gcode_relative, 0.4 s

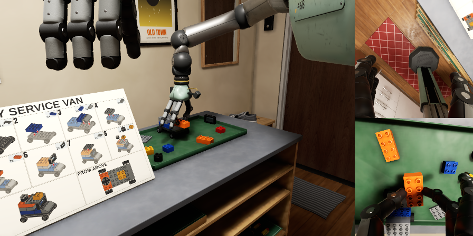R 430 -461 98, 3 3 -100, 60 80 4, 25, tips 0 -21 144, 23 83 143, 0 21 146, -23 88 141. L 437 207 395, 0 0 -100, 0 -100 0, 126, tips 0 76 145, 23 -74 147, 0 -74 147, -23 -74 147. Base. Camera 339 474 397, 11 -95 -29, -99 -10 -4

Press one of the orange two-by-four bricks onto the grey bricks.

T1 G91 G1 X48.2 Y-60.2 Z20.9 A-0.2 B0.1 C-4.0 S10.1
T1 M100 (index) 0.0 -2.3 0.7
T2 G91 G1 X0.3 Y-0.1 Z-0.1
